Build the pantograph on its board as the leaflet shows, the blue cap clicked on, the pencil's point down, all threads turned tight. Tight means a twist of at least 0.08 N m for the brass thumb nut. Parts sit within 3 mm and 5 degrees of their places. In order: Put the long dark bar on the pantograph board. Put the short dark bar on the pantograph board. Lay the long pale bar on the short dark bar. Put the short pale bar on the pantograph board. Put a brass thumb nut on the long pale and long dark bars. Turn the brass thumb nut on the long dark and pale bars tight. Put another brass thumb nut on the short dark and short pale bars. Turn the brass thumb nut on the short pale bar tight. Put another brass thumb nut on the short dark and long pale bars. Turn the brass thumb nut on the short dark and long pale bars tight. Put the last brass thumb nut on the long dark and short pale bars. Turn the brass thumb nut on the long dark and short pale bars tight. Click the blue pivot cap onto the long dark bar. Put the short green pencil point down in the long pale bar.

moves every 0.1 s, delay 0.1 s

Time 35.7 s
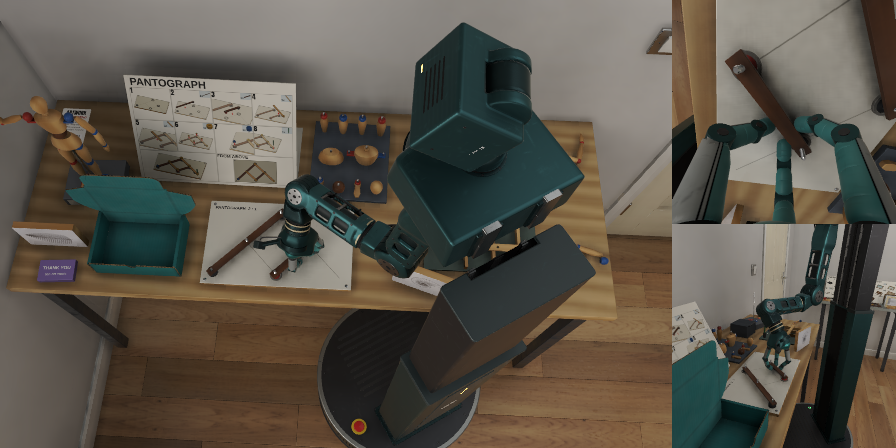C566 R482877396503600504531495595027t500478652i520512652m483510652e537808371

Rt500497500
R500496500m499501500
R500489500t500501500
R504483502500504501500
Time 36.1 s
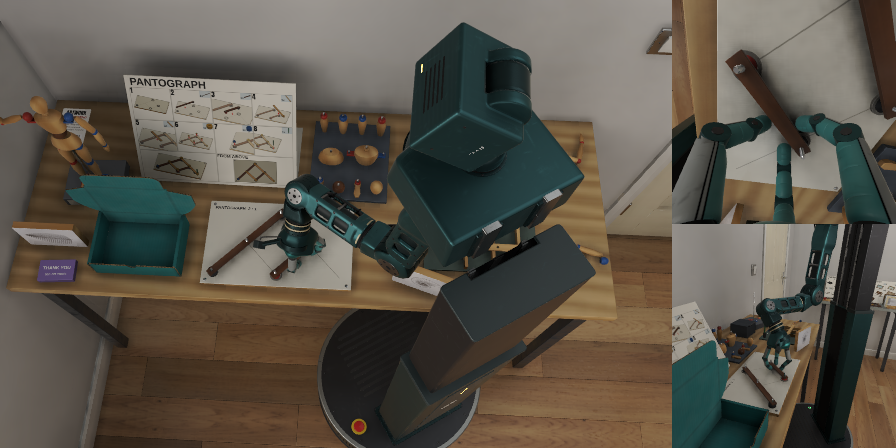C566 R482876397503600504531495595035t500474652i522513652m478513652e538808371

R510479505499511503500
R517480509498519506500
R525483514496525509500
R533487519495528512500
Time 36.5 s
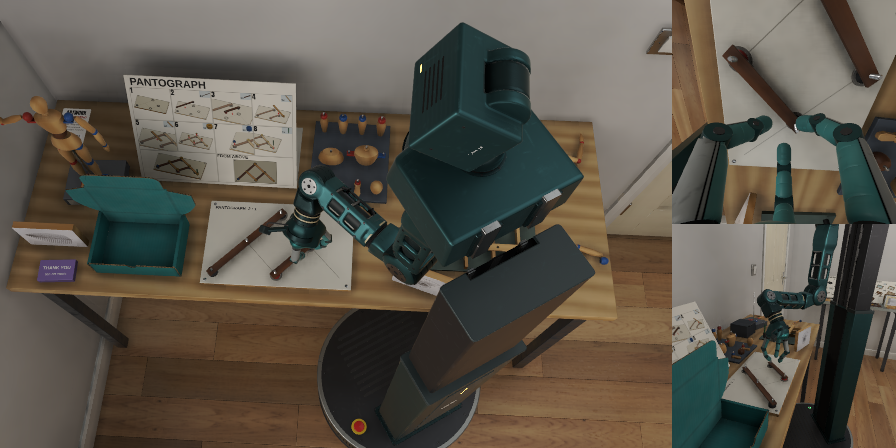C566 R487868399498600502549499587034t500475652i522513652m478513652e542809368

R540490524494530513500
R546493525494531513500
R551496525495532512500
R556498523497533510500
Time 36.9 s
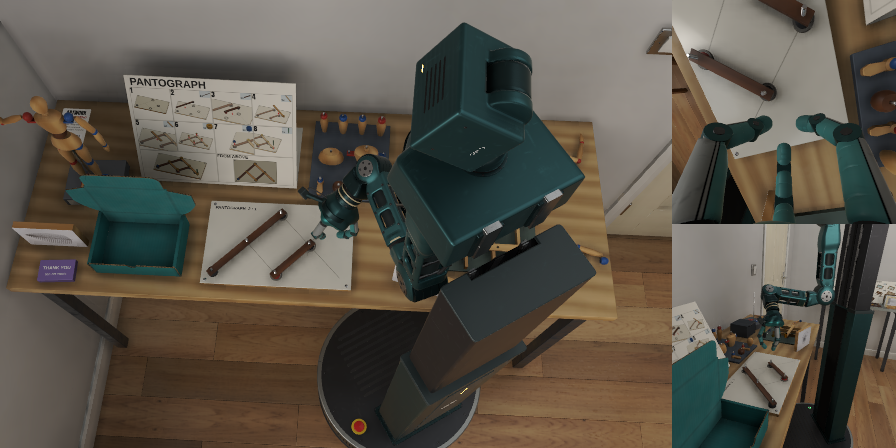C566 R503864408479598497579519559034t500475652i522513652m478513652e547809358

R561500521500535507500
R564501515503536504500
R566501508504537501500
R565501503505538498500
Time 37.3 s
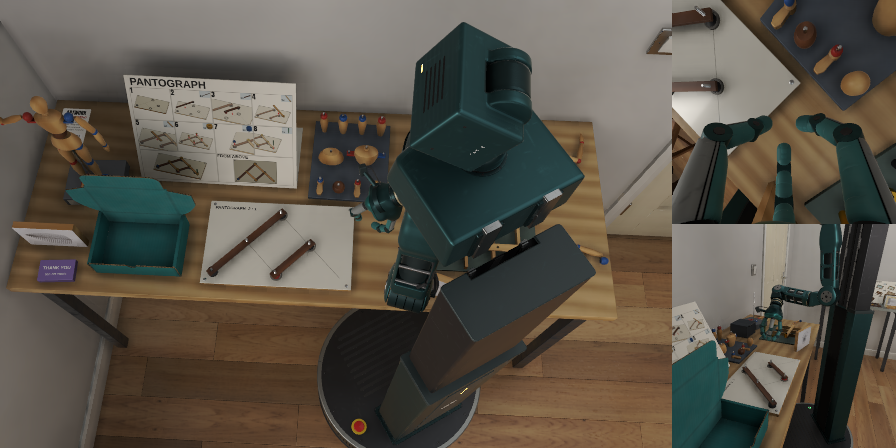C566 R528864417469595511595529515034t500475652i522513652m478513652e540808352

R564503498506538496500
R563503493505538494500
R564503489502538494500
R564503485498538495500
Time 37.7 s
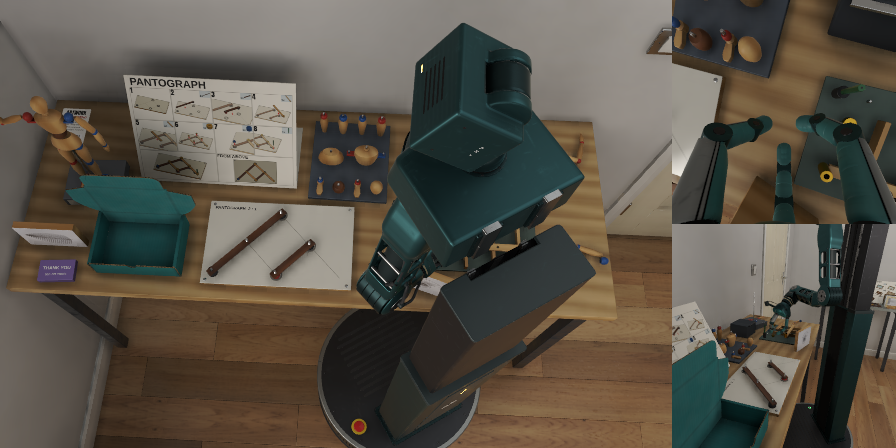C566 R554864416484594531590526466034t500475652i522513652m478513652e528806352

R566503483495538496500
R565502482491538498500
R564502481487537500500
R560503482486535502500
